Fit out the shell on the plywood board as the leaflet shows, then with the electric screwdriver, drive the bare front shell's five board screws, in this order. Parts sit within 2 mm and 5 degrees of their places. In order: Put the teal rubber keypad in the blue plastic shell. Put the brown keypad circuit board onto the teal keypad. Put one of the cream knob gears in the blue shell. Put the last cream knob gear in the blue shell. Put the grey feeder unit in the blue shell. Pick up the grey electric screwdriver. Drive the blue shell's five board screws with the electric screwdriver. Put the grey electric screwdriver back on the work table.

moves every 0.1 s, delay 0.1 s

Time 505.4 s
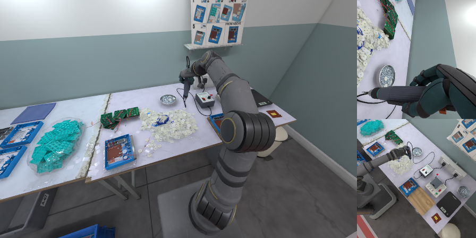C545 R513581402513584552408491539030t512515605i521558606m505558605e536552292 E483545

R554499463496500498500t502520496
R553499463496500498500
R553499463495500499500
R554499463495500499500
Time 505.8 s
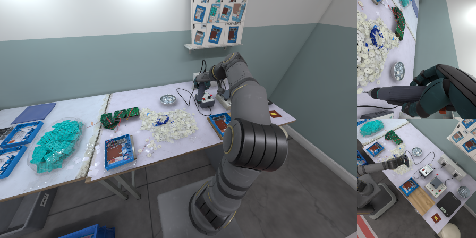C545 R532581389515586548408494539030t512515605i521558606m505558605e533549283 E483545

R554500463495500499500
R550504466496500499500
R544509470496500499500
R532518478497500499500
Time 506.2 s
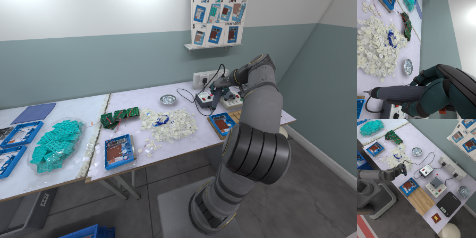C545 R550582376516588544408497539030t513515605i521558606m505558605e531548279 E483545

R521525486
R510526493
R504522498
R501517499
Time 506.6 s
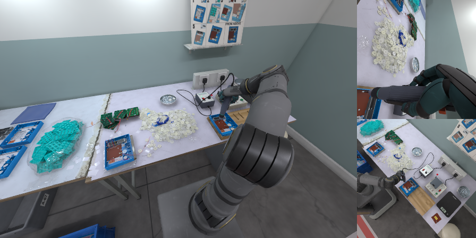C545 R558589370516589542408498539030t513515605i521558606m505558605e532548278 E483545

R500513500
R500508500
hold
hold
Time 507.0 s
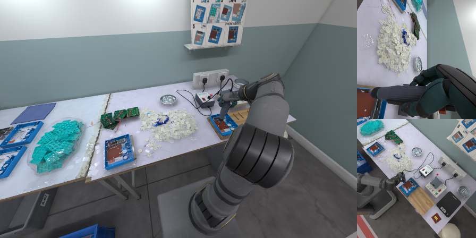C545 R559595370516589542408498539030t513515605i521558606m505558605e532548278 E483545

hold
hold
hold
R499499501
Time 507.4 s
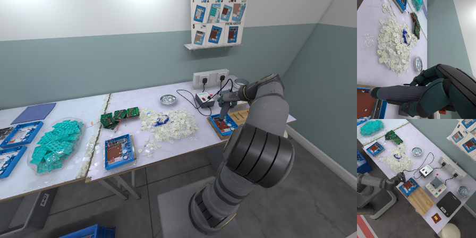C545 R559595370516589542408498539030t513515605i521558606m505558605e532548278 E483545

hold
hold
hold
hold
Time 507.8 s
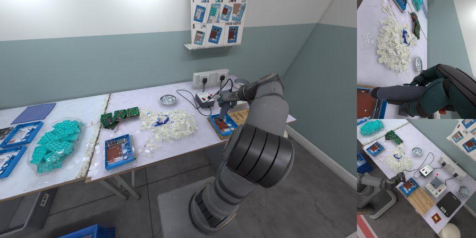C545 R559595370516589542408498540030t513515605i521558606m505558605e532548278 E483545

hold
hold
hold
hold
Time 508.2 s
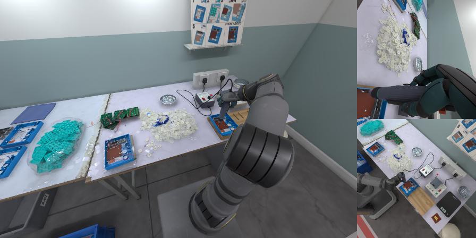C545 R559595370516589542408498539030t513515605i521558606m505558605e532548278 E483545

Rt502520496i498489497
hold
hold
hold
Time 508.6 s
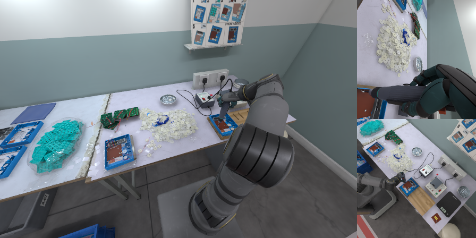C545 R559595370516589542408498539030t513515605i521558606m505558605e532548278 E483545

hold
hold
hold
hold
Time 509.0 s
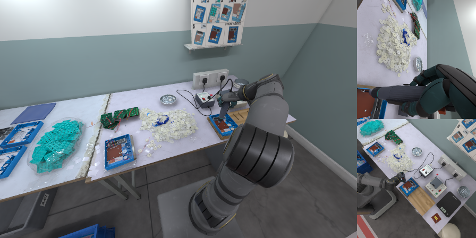C545 R559595370516589542408498539030t513515605i521558606m505558605e532548278 E483545

hold
hold
hold
hold
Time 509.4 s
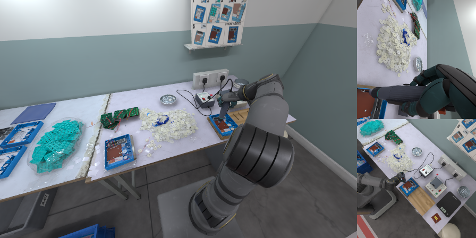C545 R559595370516589542408498539030t513515605i521558606m505558605e532548278 E483545

hold
hold
hold
hold
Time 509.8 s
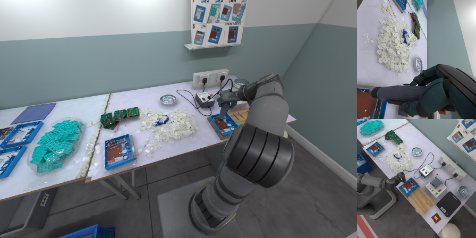C545 R559595370516589542408498539030t513515605i521558606m505558605e532548278 E483545

hold
hold
hold
hold
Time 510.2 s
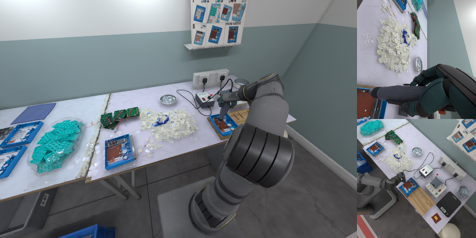C545 R559595370516589542408498539030t513515605i521558606m505558605e532548278 E483545

hold
hold
hold
hold
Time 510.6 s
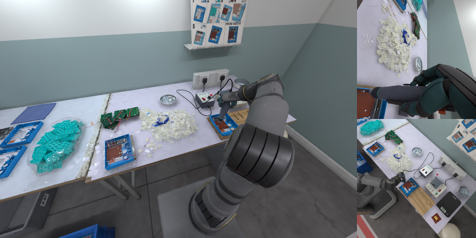C545 R559595370516589542408498539030t513515605i521558606m505558605e532548278 E483545

hold
hold
hold
hold
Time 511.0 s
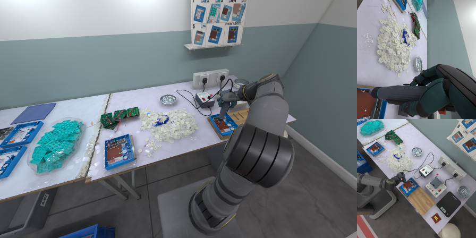C545 R559595370516589542408498539030t513515605i521558606m505558605e532548278 E483545

hold
hold
hold
hold
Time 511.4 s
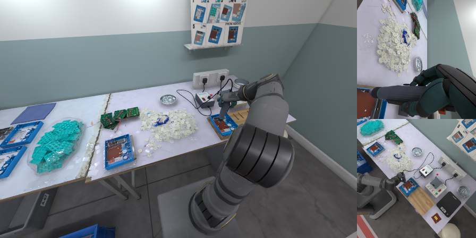C545 R559595370516589542408498539030t513515605i521558606m505558605e532548278 E483545

hold
hold
R499500499t500519496m501491497
R499502499t500517496
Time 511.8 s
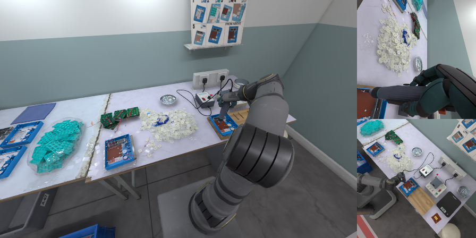C545 R559595370516589542408498539030t513515605i521558606m505558605e532548278 E483545

R499502499501500500500t500517497i498490497m500492497
R499502499t501516497
R499501499t501516497i498491497
Rt501516497i498491498m500493498
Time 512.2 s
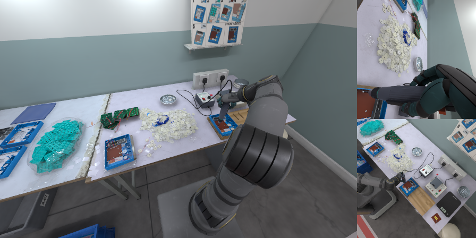C545 R558596370516589542408498539031t512514605i521558605m506558605e531548278 E483545

Ri498492498
Rt501515497
hold
hold
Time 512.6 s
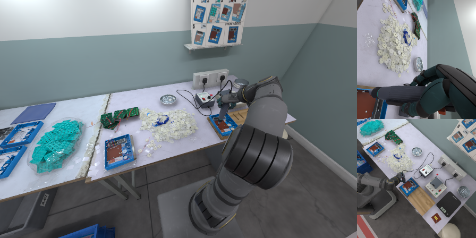C545 R558596369516589543408498539031t513514605i520558605m506559606e531548278 E483545

hold
hold
hold
hold
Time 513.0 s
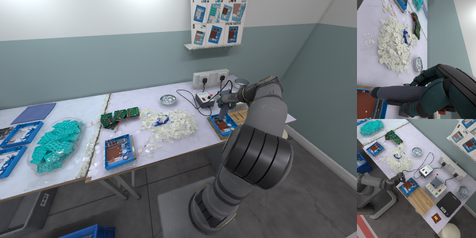C545 R558596369516589543408498539031t513514605i520558605m506559606e531548278 E483545

hold
hold
hold
hold
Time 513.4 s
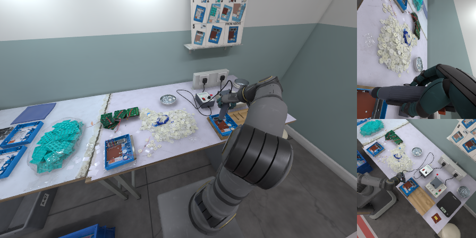C545 R558596369516589543408498539031t513514605i520558605m506559606e531548278 E483545

hold
hold
hold
hold
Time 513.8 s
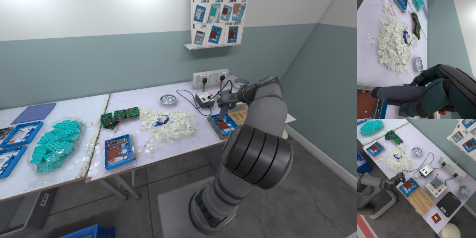C545 R558596369516589543408498539031t513514605i520558605m506559606e531548278 E483545

hold
hold
hold
hold
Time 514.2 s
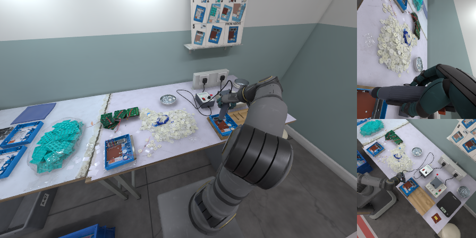C545 R558596369516589543408498539031t513514605i520558605m506559606e531548278 E483545

hold
hold
hold
hold
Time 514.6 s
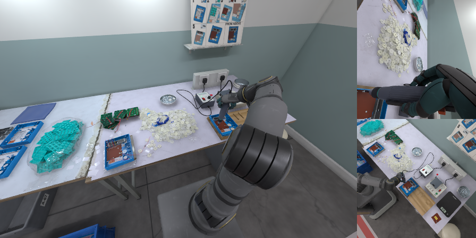C545 R558596369516589543408498539031t513514605i520558605m506559606e531548278 E483545

hold
hold
hold
hold
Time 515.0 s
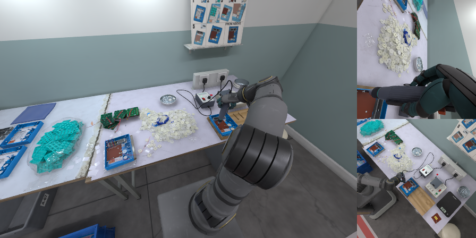C545 R558596369516589543408498539031t513514605i520558605m506559606e531548278 E483545

hold
hold
hold
hold
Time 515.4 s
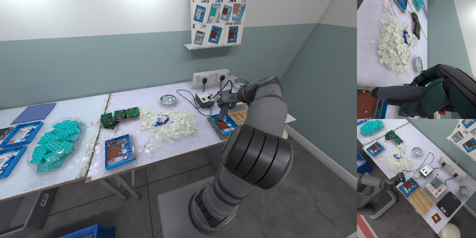C545 R558596369516589543408498539031t513514605i520558605m506559606e531548278 E483545

hold
hold
hold
hold
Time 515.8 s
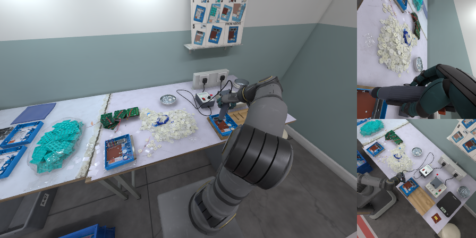C545 R558596369516589543408498539031t513514605i520558605m506559606e531548278 E483545

hold
hold
hold
R501500501
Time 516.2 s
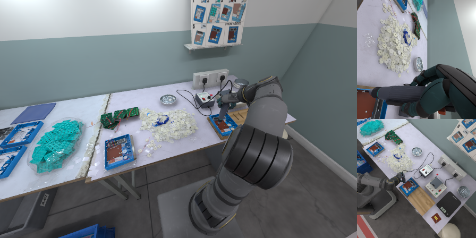C545 R558596369516589543408498539031t513514605i520558605m506559606e531548278 E483545

hold
R501500501
hold
hold
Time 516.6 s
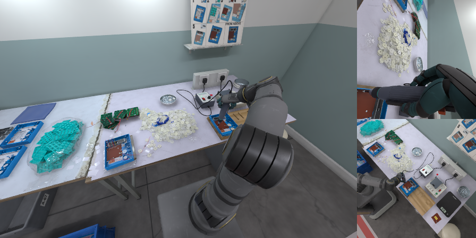C545 R558597370516589542408498539031t513514605i520558605m506559606e531548278 E483545

hold
hold
hold
hold
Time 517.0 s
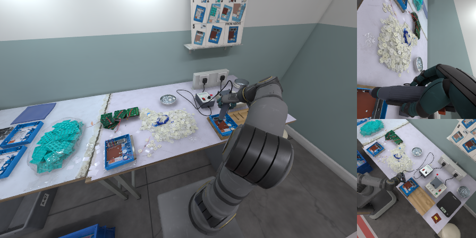C545 R558597370516589543408498539031t513514605i520558605m506559606e532548278 E483545

hold
R500499501
hold
hold
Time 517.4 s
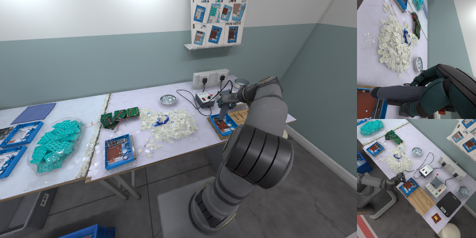C545 R558597370516589543408498539031t513514605i520558605m506559606e532548278 E483545

hold
hold
hold
hold
